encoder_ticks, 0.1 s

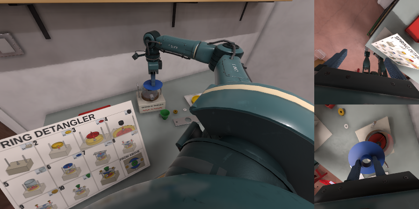R joints 95 74 -91 82 -89 94 -35, 457 -496 213, 1 0 -100, 69 -72 0, 35. L joints 132 42 -112 89 -60 98 -136, 464 230 390, 0 0 -100, 0 -100 0, 110. Torso joints 455. Base. Head -51 41. Camera 82 -66 550, 47 -58 -66, -78 -63 0
3135,2885,1008,2982,1036,3113,1648,35,3546,2522,775,3061,1365,3163,495,110,455,0,0,2048,1466,2520

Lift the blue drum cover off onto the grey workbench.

3117,2971,1012,3143,1040,3100,1808,29,3545,2521,775,3060,1365,3163,495,110,455,0,0,2048,1468,2519
